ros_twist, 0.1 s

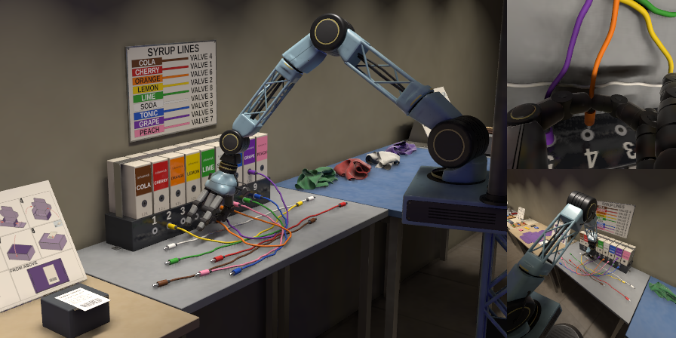R 822 -22 42, 21 15 -97, 28 94 21, 0, tips 0 -12 158, 30 104 173, 0 8 160, -30 93 177. Base. Camera -77 2043 781, 34 -91 -24, -94 -35 0

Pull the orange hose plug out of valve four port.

twist: {linear: {x: -0.041, y: 0.027, z: 0.090}, angular: {x: 0.05, y: 0.10, z: 0.08}}
gripper: {position: 0.000}
thumb: {thumb_x: 0.000, thumb_y: -0.013, thumb_z: 0.012}
index: {index_x: 0.000, index_y: 0.000, index_z: 0.000}
middle: {middle_x: 0.000, middle_y: 0.014, middle_z: 0.013}
ring: {ring_x: 0.000, ring_y: 0.000, ring_z: 0.000}
cmd_vel: {linear: {x: 0.000, y: 0.000}, angular: {z: 0.00}}
